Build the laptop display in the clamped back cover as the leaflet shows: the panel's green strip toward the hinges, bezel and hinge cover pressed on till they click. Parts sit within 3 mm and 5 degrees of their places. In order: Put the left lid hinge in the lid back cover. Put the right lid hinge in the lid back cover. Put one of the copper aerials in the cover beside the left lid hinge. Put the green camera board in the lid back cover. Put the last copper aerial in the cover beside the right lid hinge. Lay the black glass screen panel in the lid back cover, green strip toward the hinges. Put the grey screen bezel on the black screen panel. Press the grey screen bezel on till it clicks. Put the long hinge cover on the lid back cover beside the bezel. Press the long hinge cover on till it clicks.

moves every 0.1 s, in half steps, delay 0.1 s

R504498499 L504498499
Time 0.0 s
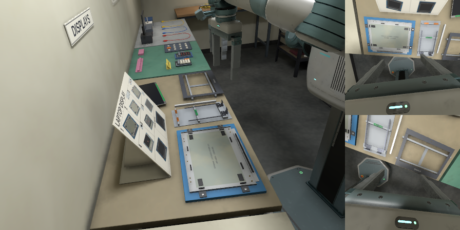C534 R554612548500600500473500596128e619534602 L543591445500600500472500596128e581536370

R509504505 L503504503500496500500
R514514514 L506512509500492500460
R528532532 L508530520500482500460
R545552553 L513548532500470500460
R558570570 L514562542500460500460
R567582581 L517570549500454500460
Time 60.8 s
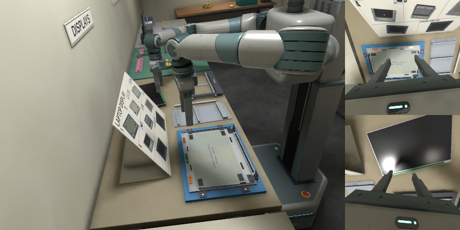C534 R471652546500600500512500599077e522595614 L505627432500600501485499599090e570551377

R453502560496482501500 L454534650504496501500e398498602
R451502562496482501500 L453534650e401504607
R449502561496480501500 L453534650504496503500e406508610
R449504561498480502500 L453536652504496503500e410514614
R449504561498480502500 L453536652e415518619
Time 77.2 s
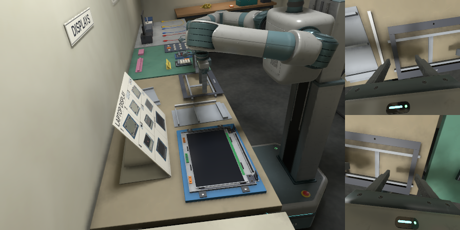C534 R528655607501600491493509599090e582594677 L532655544500600508493492599090e526560457

L502502500
L502500498500500500500
hold
hold
hold
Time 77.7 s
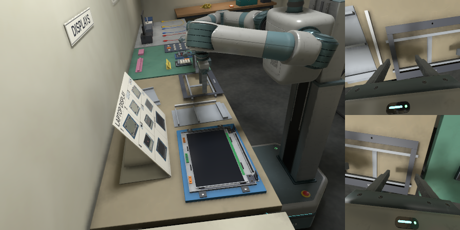C534 R528656608501600492493509599090e583594678 L532656544500600509493491599090e526561458

hold
hold
R501498496 L500500498
hold
hold
R500498498 L500498498
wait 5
R502504498 L502504498
R503510496 L504512499
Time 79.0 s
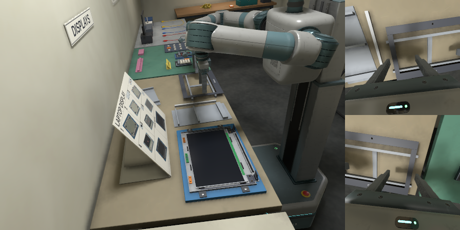C534 R528656608501600492493509599090e583594677 L532656544500600509493491599090e526561458

R503520495 L506522499
R506528493 L506528499
R506530493 L506530501
R504526493 L504526503
R502516492 L503518505
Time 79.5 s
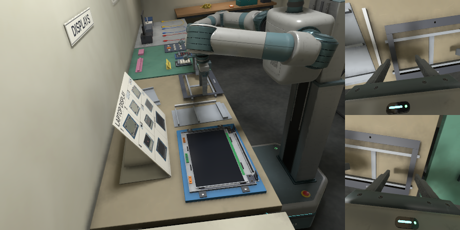C534 R528660607501600492493509599090e583595677 L532660545500600509493491599090e525564459

R502510488 L502510509
R502504488 L502504509
R502498488 L500500508
R504490493 L501490504
R504480493 L502480502
